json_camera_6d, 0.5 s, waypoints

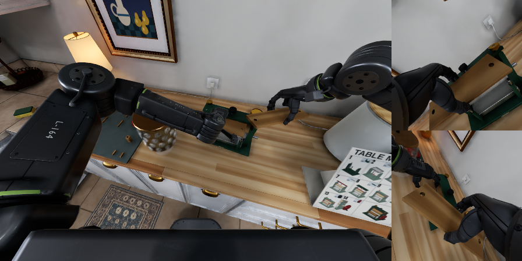R 268 -50 423, -1 70 71, -28 -68 67, 53, tips 12 6 104, 20 72 105, 5 72 105, -8 36 47, -18 35 43. L 110 -33 558, 14 32 94, -37 90 -25, 53, tips 13 -4 104, 19 -70 105, 5 -70 105, -9 -36 47, -19 -35 42. Base. Head 0 52. Camera 660, 0 -61 -79
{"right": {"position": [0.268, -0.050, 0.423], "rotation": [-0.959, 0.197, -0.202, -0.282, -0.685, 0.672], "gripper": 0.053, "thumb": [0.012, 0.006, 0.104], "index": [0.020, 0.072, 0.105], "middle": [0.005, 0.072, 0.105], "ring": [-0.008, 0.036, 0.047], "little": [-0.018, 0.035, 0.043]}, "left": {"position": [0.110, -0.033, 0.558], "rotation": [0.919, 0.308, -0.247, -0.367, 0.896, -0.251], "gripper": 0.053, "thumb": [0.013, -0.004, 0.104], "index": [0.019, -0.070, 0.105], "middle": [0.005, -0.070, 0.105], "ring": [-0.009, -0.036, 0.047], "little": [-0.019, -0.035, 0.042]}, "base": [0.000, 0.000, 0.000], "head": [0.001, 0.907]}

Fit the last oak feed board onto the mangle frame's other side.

{"right": {"position": [0.268, -0.050, 0.423], "rotation": [-0.959, 0.196, -0.202, -0.282, -0.685, 0.672], "gripper": 0.038, "thumb": [0.014, 0.024, 0.103], "index": [0.020, 0.063, 0.105], "middle": [0.005, 0.063, 0.103], "ring": [-0.009, 0.036, 0.047], "little": [-0.018, 0.035, 0.043]}, "left": {"position": [0.149, 0.003, 0.643], "rotation": [0.921, 0.305, -0.242, -0.361, 0.901, -0.239], "gripper": 0.038, "thumb": [0.014, -0.022, 0.104], "index": [0.019, -0.061, 0.104], "middle": [0.005, -0.062, 0.104], "ring": [-0.009, -0.036, 0.046], "little": [-0.018, -0.035, 0.042]}, "base": [0.000, 0.000, 0.000], "head": [0.001, 0.907]}
